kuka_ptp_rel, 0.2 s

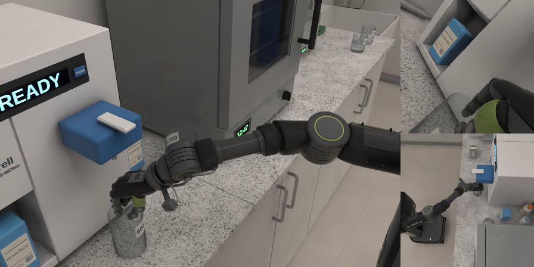R joints 102 -15 70 39 87 43 -142, 631 229 111, 17 8 -98, 88 43 19, 5, tips 17 36 112, 19 62 112, 6 50 71, -12 46 63, -26 44 58. Torso joints 781. Camera 117 624 747, 50 -67 -56, -81 -59 -1

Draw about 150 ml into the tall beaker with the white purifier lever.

GRIP(6.4)
SET_thumb({thumb_x -1.4, thumb_y -13.2, thumb_z 6.1})
SET_index({index_x -2.2, index_y 15.8, index_z 3.8})
SET_middle({middle_x 0.0, middle_y -0.1, middle_z 2.0})
SET_ring({ring_x -0.5, ring_y 0.0, ring_z 1.9})
SET_little({little_x 0.1, little_y 0.0, little_z 1.5})
